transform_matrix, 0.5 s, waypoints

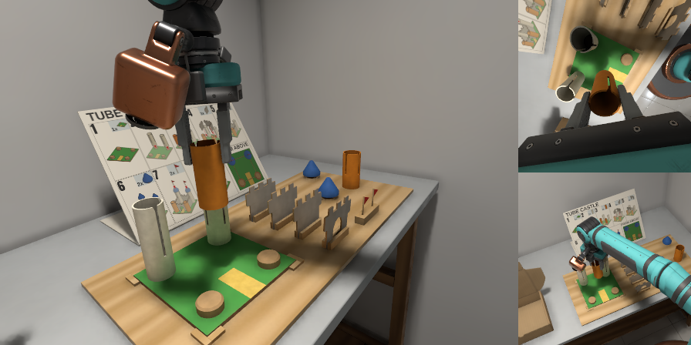R 586 101 208, 0 -1 -100, -87 -49 0, 44. Camera 292 397 313, 54 -78 -32, -83 -55 -7
matrix: 0.490 -0.872 -0.001 0.586 -0.872 -0.490 -0.006 0.101 0.005 0.004 -1.000 0.208; gripper: 0.044

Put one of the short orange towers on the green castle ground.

matrix: 0.388 -0.922 -0.004 0.543 -0.922 -0.388 0.001 0.176 -0.003 0.003 -1.000 0.118; gripper: 0.042
